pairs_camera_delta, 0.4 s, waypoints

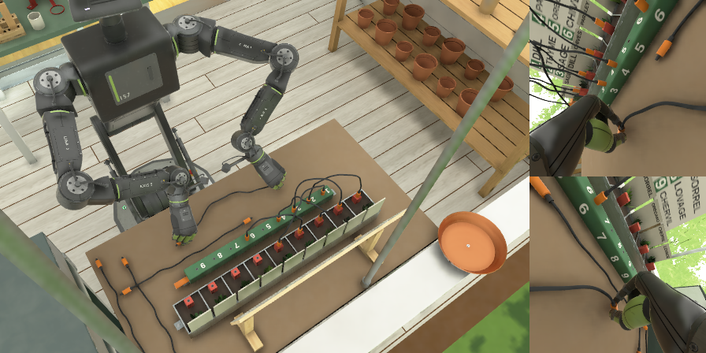R -271 205 1489, -36 69 63, 56 70 -44, 2, tips 15 35 124, 16 59 126, 6 44 65, -10 41 57, -22 41 52. L 42 26 1610, 33 29 90, -57 -70 43, 1, tips 15 -35 125, 16 -59 127, 6 -44 65, -9 -40 58, -21 -40 52. Base. Camera 2206, 3 -53 -85

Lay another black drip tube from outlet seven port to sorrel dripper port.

R: position x=+13 y=-12 z=-2 rotation rx=+8.4 ry=+10.1 rz=-6.1 grip=-2 thumb thumb_x=+1 thumb_y=+9 thumb_z=-2 index index_x=+1 index_y=-10 index_z=-3 middle middle_x=+0 middle_y=+1 middle_z=-2 ring ring_x=+0 ring_y=+1 ring_z=-1 little little_x=+0 little_y=+0 little_z=-1 | L: position x=-11 y=+3 z=-12 rotation rx=-8.3 ry=-10.4 rz=+6.2 grip=-1 thumb thumb_x=+1 thumb_y=-10 thumb_z=-3 index index_x=+1 index_y=+12 index_z=-4 middle middle_x=+0 middle_y=-1 middle_z=-2 ring ring_x=-1 ring_y=-1 ring_z=-1 little little_x=+0 little_y=+0 little_z=+0 | base forward=+0 left=+0 turn_left=+0.0
